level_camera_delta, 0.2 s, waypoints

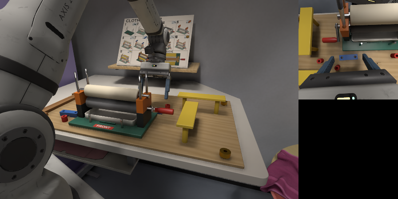R 10 220 608, -12 91 -40, -96 0 28, 90. Camera 299, -1 36 93, 100 2 0

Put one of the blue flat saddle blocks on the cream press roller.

R500514501500500500500
